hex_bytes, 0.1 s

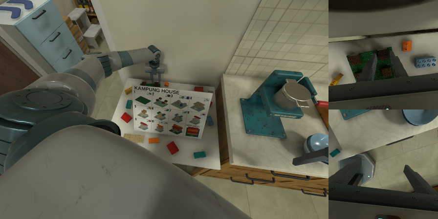R 515 489 49, 0 100 0, 83 0 -56, 128. L -63 754 707, 0 100 7, 100 0 -9, 39. Base. Head 34 58. Camera 800, 0 85 52, 100 0 0

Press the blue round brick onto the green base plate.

80080080080080080000079080B7BD7E48019B8B2B800800800800800
